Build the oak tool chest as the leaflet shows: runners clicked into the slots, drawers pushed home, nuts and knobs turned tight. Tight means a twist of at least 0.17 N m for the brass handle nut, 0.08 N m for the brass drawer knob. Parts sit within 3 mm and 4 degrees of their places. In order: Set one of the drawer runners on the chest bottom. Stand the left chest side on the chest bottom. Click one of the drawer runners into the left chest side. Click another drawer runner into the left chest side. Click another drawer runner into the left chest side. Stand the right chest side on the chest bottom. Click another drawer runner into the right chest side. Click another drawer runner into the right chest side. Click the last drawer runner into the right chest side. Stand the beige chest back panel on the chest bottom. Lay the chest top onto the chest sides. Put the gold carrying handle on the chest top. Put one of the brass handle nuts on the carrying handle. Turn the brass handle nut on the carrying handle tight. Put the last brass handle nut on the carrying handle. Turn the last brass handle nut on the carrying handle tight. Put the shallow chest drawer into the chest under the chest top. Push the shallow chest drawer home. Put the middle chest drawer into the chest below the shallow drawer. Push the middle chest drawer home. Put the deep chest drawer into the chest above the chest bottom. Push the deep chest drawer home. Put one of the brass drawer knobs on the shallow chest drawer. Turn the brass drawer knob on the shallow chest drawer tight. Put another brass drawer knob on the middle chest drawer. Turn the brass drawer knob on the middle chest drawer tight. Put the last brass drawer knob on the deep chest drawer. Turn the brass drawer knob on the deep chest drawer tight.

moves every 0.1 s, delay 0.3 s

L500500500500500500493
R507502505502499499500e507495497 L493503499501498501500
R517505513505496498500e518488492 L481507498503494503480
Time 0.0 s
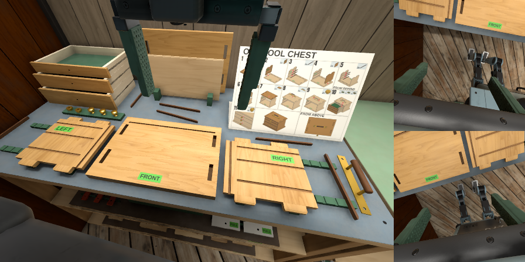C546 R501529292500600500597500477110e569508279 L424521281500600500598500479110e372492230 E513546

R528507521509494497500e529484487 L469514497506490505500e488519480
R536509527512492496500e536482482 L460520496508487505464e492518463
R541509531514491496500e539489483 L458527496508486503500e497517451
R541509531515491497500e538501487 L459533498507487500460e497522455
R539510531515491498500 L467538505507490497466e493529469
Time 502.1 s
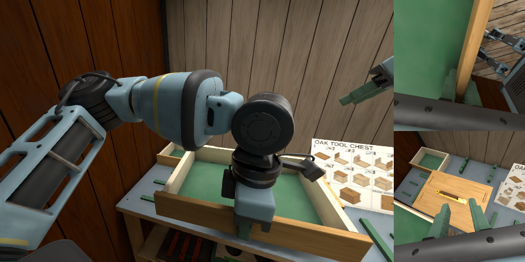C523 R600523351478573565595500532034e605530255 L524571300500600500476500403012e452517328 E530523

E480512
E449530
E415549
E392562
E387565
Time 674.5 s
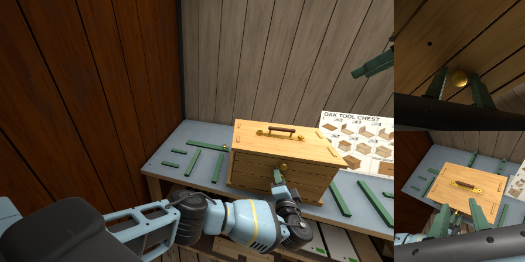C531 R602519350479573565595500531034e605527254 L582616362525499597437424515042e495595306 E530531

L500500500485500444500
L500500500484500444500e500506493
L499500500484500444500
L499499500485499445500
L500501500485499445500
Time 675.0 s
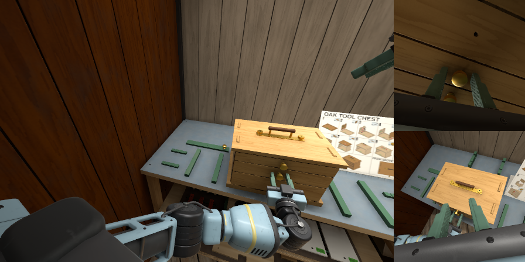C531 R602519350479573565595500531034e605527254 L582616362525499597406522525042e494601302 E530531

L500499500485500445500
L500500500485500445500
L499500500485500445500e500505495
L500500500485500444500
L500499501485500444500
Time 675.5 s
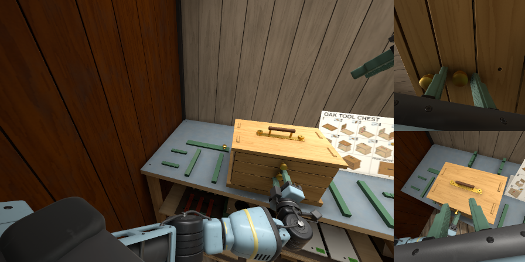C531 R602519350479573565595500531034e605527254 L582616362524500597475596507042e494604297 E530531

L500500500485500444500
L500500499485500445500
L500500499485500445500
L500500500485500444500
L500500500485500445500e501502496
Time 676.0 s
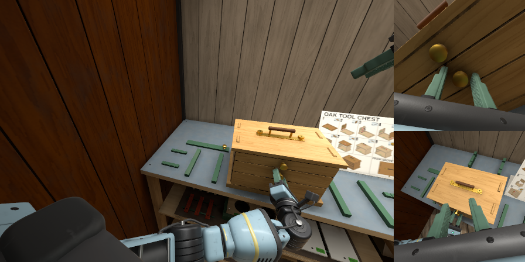C531 R602519350479573565595500531034e605527254 L582616362524500597571568482042e494607293 E530531

L500500500485500445500
L500500500485500444500
L500500500485500445500
L500500500490500461500
L500500500496500483500
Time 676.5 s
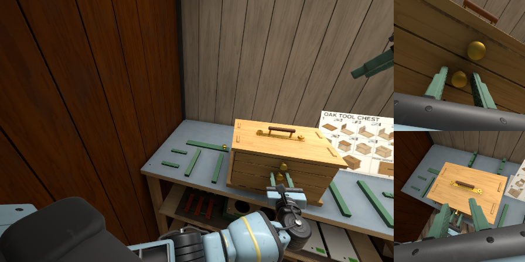C531 R602519350479573565595500531034e605527254 L583616362525500597592468477042e495609290 E530531

hold
hold
hold
L498499500e498500504
L498499500500499500460
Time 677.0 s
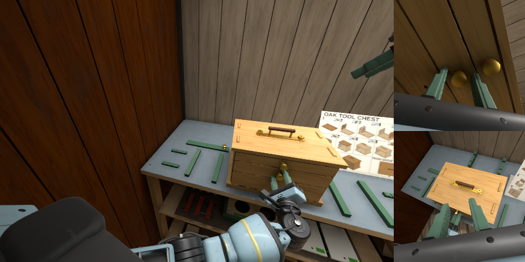C531 R602519350479573565595500531034e605527254 L583616362525500597559421485042e495610288 E530531

L498500500500499500460
L500501499500500500466
hold
L500501500
L500501501
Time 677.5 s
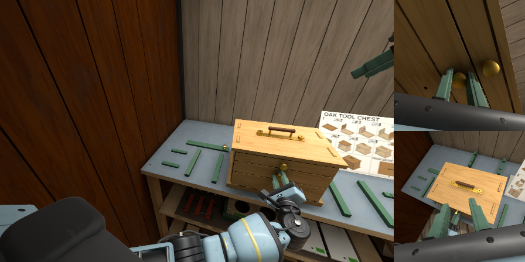C531 R602519350479573565595500531034e605527254 L582616362524500597559421485024e495610288 E530531

hold
L501501502
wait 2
L500500502501500505500
L500500502505500520500
L500500502509500533500
L500501502510500538500
L500501501510500538500
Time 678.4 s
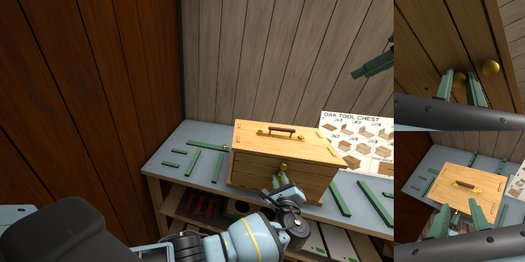C531 R602519350479573565595500531034e605527254 L582616362524500597564425484023e495610289 E530531

L500502502510500538500
L499502502510500539500
L499502503510500539500
L499501502510499539500e499497509
L498501502510499539500
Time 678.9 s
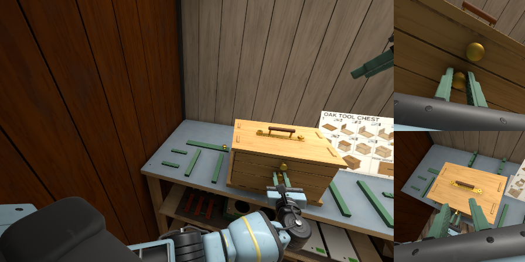C531 R602519350479573565595500531034e605527254 L583616362525499597596487475023e495609290 E530531

L498501503511500539500
L498501503511500539500
L498500503510499538500
L499500503510499538500
L499500502511499538500
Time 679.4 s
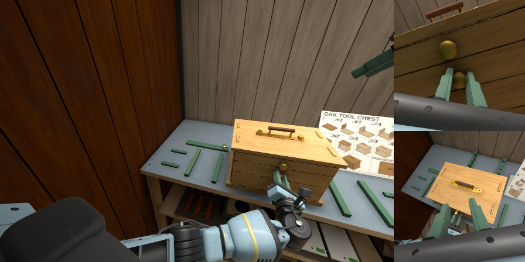C531 R602519350479573565595500531034e605527254 L582615361525499597579558480023e493607294 E530531

L499499503511499539500
L499499503511500539500
L499499502511500539500
L499499502511500538500
L499498502510500534500e500492508
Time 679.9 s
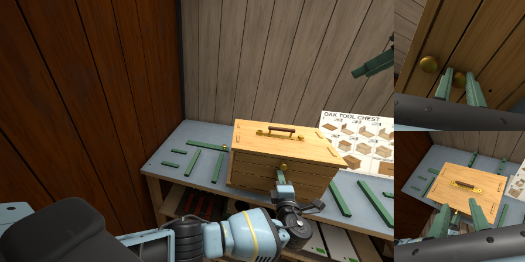C531 R602519350479573565595500531034e605526254 L583616361525500597520598495023e494606296 E530531

L499498503508500525500
L500497502506500516500
L500497502505500513500
L500497502504500513500
L500497502504500513500
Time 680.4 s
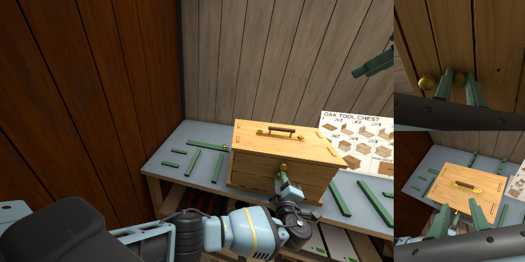C531 R602519350479573565595500531034e605526254 L583616362525500597463592509023e493603299 E530531

L500497502504500513500
L500497502504500513500
L500497502506500517500
L500497501508500526500
L500497501510500534500
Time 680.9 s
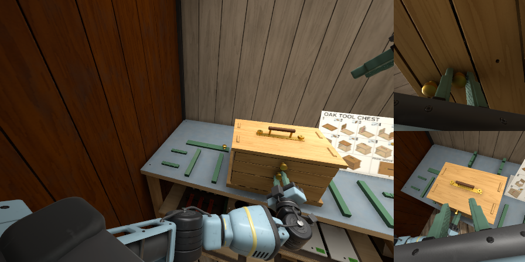C531 R602519350479573565595500531034e605527254 L583617362525501597442580515023e494602300 E530531

L501497502511500538500
L501497501512500538500
L501497501511500538500
L501497500511501538500
L502497501511501538500
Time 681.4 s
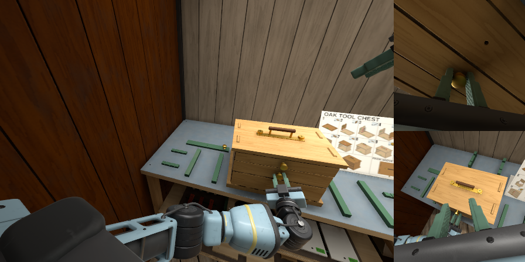C531 R602519350479573565595500531034e605527254 L583617362525501597409534523023e494601302 E530531

L502497501511501538500
L502497500511501538500e503489507
L502497500511501539500
L501498500511501539500
L501498500511500538500
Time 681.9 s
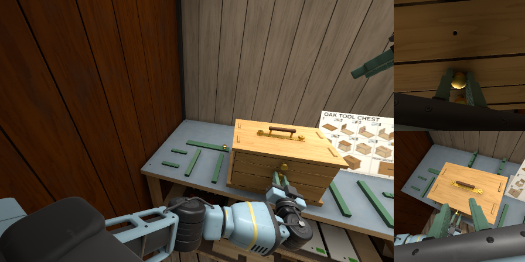C531 R602519350479573565595500531034e605527254 L582617362524501597410462523023e495597304 E530531

L502498500511500538500
L502499500507500526500
L500500500503501510500
hold
L500500500500500501500
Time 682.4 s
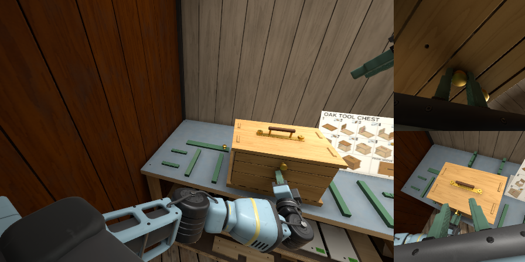C531 R602519350479573565595500531034e605527254 L583616362524500597457410510024e496593307 E530531

hold
hold
L500500500500500500519
hold
hold
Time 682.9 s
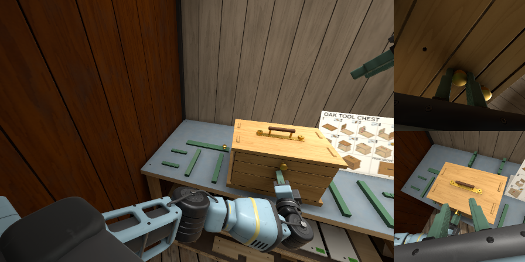C531 R602520350479573565595500531034e605527254 L583616362524500597461408509023e496592307 E530531

hold
L500500500500500498500
L500500500495500481500
L500500500489500460500
L500499500486500450500
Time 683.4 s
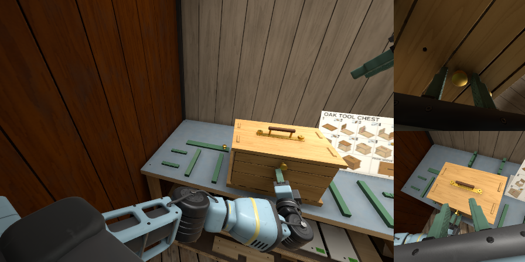C531 R602519350479573565595500531034e605527254 L583616362524500597461409509042e496592307 E530531

L500500500485500447500
L499500500485500446500
L500500500485500446500
L500499500486500446500
L500500500486500446500e499507494
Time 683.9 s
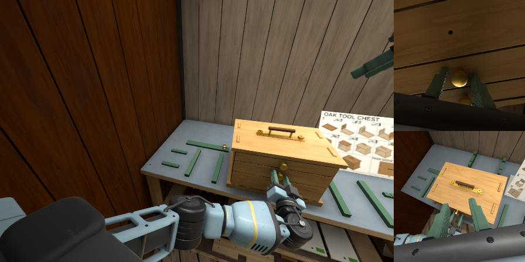C531 R602519350479573565595500531034e605527254 L582616362524500597408468523042e495597305 E530531

L499500500485500446500
L499500500485500446500
L500500500485500446500
L500500500485499446500
L500500500485499446500
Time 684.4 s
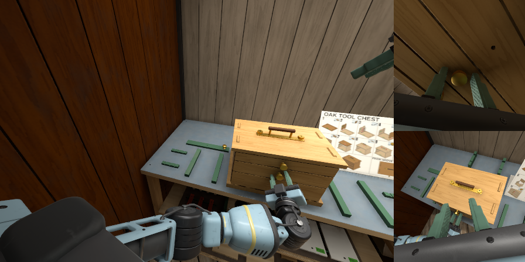C531 R602519350479573565595500531034e605527254 L582616362525500597428566519042e493602301 E530531

L500500499486500446500e500504494
L499500500486500447500
L499500501486500446500
L500501500485500446500
L500501499485500447500
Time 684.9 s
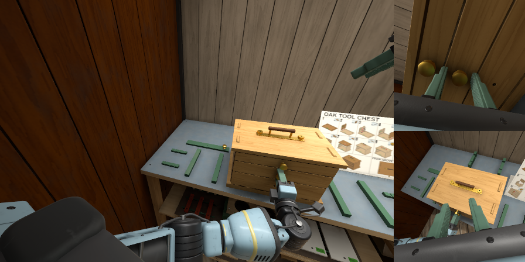C531 R602519350479573565595500531034e605527254 L582616362525499597520598496042e494605297 E530531

L500499499486500446500
L500500500486500448500
L500500500490500464500
hold
L500500500500500497500
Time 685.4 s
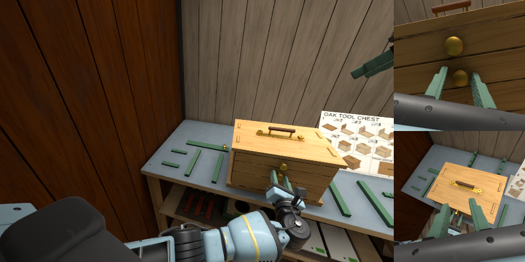C531 R602520350479573565595500531034e605527254 L582617362525499597592531477042e494608292 E530531

hold
hold
hold
L500499500499500501500
L501498499499500501460
L501499499500500501460
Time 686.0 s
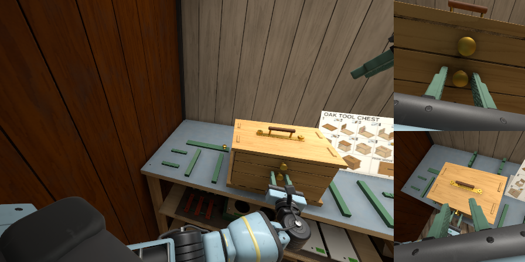C531 R602519350479573565595500531034e605527254 L582617362524499597597508476042e494609291 E530531

L500500500500500501464
hold
hold
L500500501
hold
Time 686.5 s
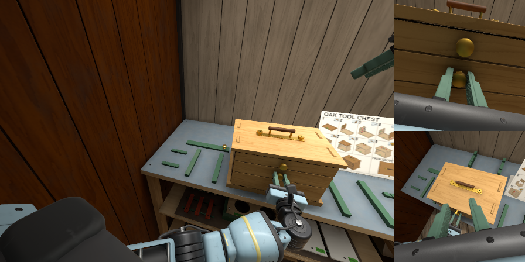C531 R602520350479573565595500531034e605527254 L583616362525500597596510476023e495608291 E530531

hold
L500500502
hold
L500500501501500501500
L500500501504500513500
L500500501507500528500
L500500501509500533500
L500500500498500491500
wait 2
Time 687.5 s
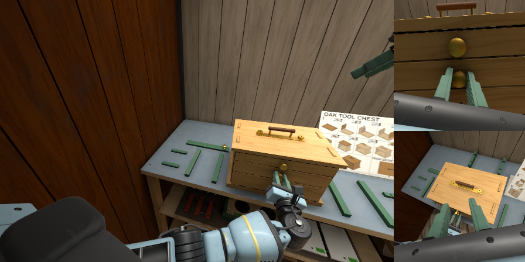C531 R602519350479573565595500531034e605527254 L583616362525500597590536477024e494608291 E530531

hold
hold
L500500500501500505500
L500500500503500510500
L500500500502500508500
hold
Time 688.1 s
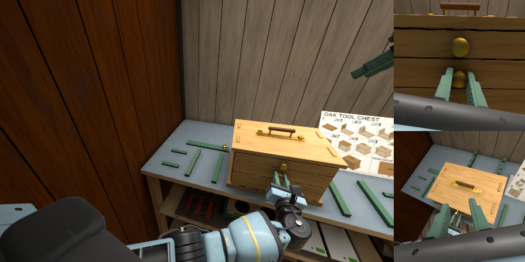C531 R602519350479573565595500531034e605527254 L583616362525500597594522476024e495608291 E530531

hold
L500500500502500506500
L500500500503500511500
L500500500502500508500
hold
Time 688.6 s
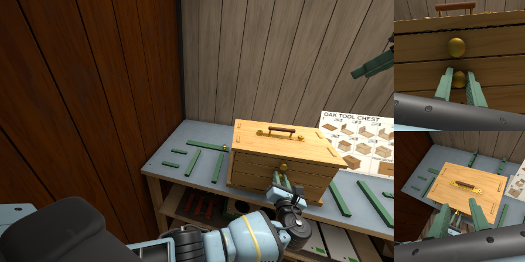C531 R602519350479573565595500531034e605527254 L583616362525500597592532476024e495608291 E530531

hold
L500500500502500506500
L500500500503500510500
L500500500502500508500
hold
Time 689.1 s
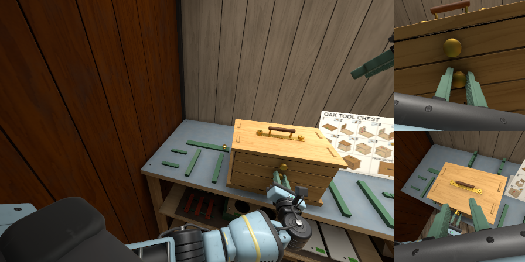C531 R602519350479573565595500531034e605527254 L583616362525500597588542477024e494608291 E530531

hold
L500500500502500506500
L500500500503500510500
L500500500502500508500
hold
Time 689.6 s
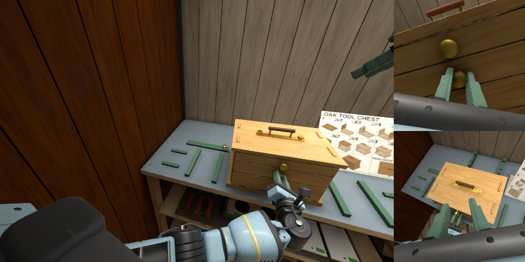C531 R602519350479573565595500531034e605527254 L583616362525500597583551479023e494608292 E530531

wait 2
L500500501
L500500503
L501500505
L501500506
L500500501
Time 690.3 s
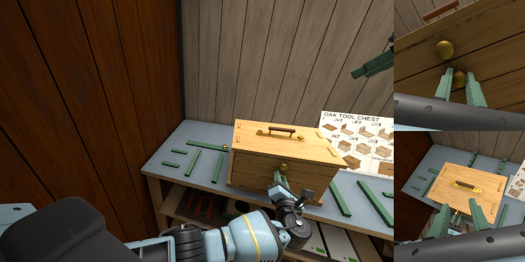C531 R602519350479573565595500531034e605527254 L583616362525500597578559480023e494608292 E530531

hold
hold
hold
L500500501
hold
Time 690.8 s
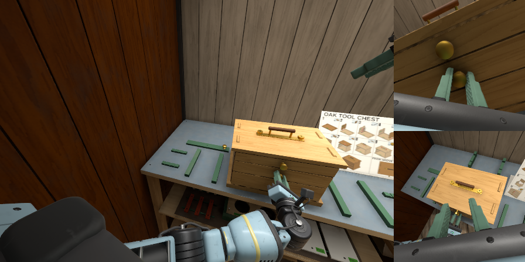C531 R602519350479573565595500531034e605527254 L583616362525500597578560480023e494608292 E530531

L500500501500500500519
hold
hold
L500500500
hold
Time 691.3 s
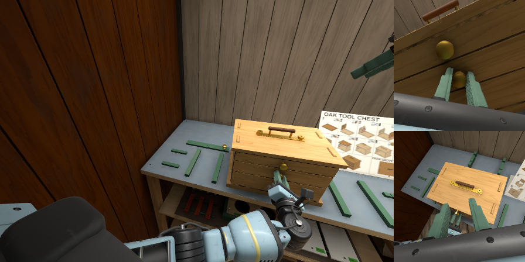C531 R602519350479573565595500531034e605527254 L583616362525500597578560480031e494608292 E530531

hold
L496500487
L493500475
L491499473496503502500
L489495479492506505500
L483490488490509506500
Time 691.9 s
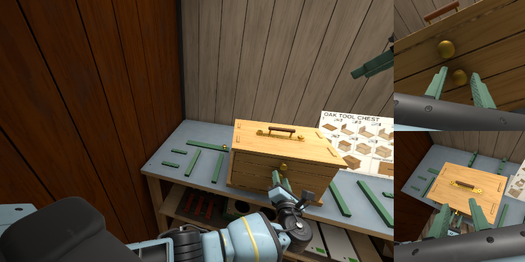C531 R602520350479573565595500531034e605527254 L582616358525500597578560480042e493609291 E530531

L477484496488510506500
L472477503488510506500e469507517
L469472508489510506500
L467470513490510506500
L467469516491509506500
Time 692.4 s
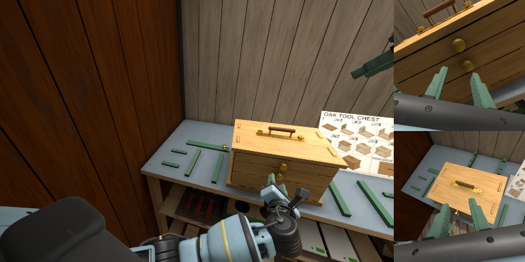C531 R602519350479573565595500531034e605527254 L573611350537520591568561458042e480618290 E530531

L467469519491508506500
L468471521491508506500
L469471523492507505500
L470472525492507505500
L471474528491507506500
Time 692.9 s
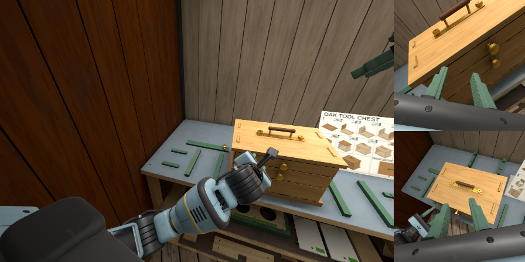C531 R602519350479573565595500531034e605527254 L555594358548541577552557437042e466616304 E530531

L473475530491507506500
L474477533491508507500
L476479534491508508500
L480483528492506507500
L484487520493504506500
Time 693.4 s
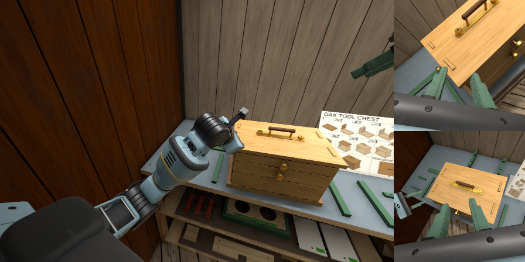C531 R602519350479573565595500531034e605527254 L539580373553558562537550422042e459603318 E530531

L491493510496503504500
L498497503499501501500
hold
hold
hold
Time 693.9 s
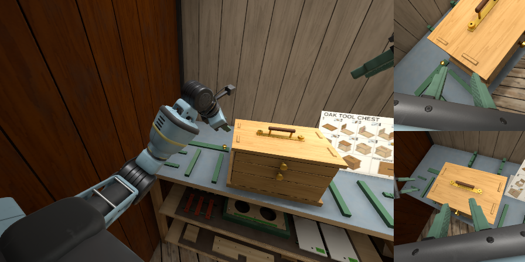C531 R602519350479573565595500531034e605527254 L530573384551570549524543413042e457589328 E530531

B506504496
B516510490
B528516484
B538521478
B546526473
B551529470
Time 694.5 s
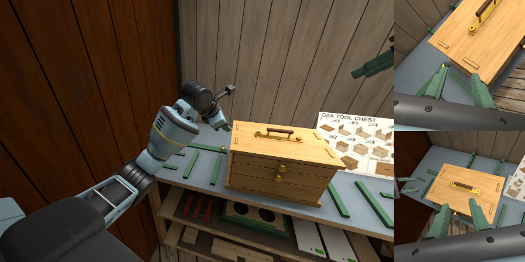C530 R602519350479573566595500531034e605527255 L530572385551570550525544414042e456590328 E530531

B554530468
B553530468
B551529470
L500500499 B545525473
B537521477
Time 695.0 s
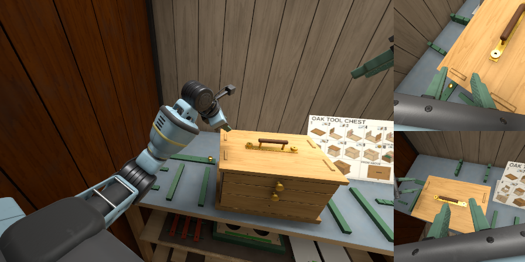C531 R602519350479573565595500531034e605527252 L530572384551570550525544413042e456590324 E530531

B528516483
B517510490
hold
hold
hold
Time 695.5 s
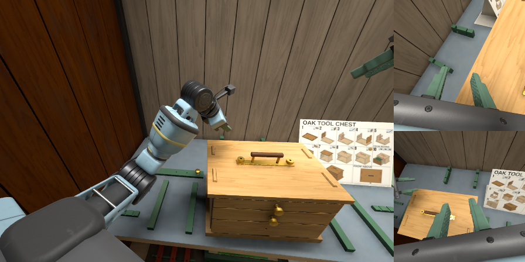C531 R602520350479573565595500531034e605527253 L530573384551570550525543413042e456589326 E530531

hold
hold
hold
hold
L500499499
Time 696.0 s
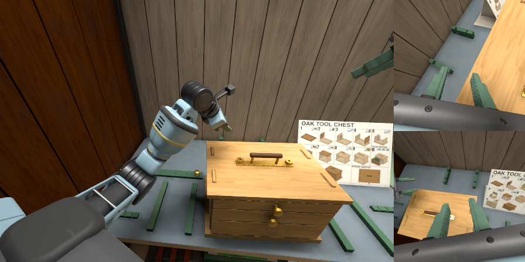C531 R602519350479573565595500531034e605527255 L530572384551570550525544414042e457590328 E530531

hold
hold
L491508503498502503500
L481516505495504507500
L468517509492506511500
